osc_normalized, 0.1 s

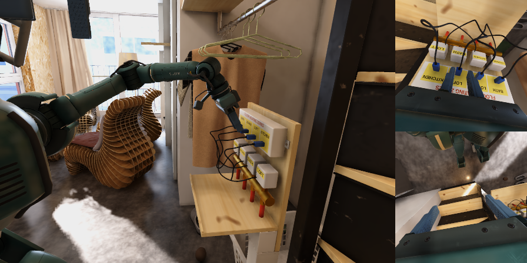R 303 -179 1218, 0 0 -100, 0 100 0, 110. L 634 239 989, 50 0 -86, -1 100 0, 28. Base. Camera 408 -422 1178, 13 95 -29, 99 -13 3

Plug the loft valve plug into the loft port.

[0.000, 0.000, 0.000, 0.000, 0.000, 0.000, -1.00, -0.123, 0.006, 0.014, 0.012, 0.003, -0.005, -0.23, 0.000, 0.000, 0.000]
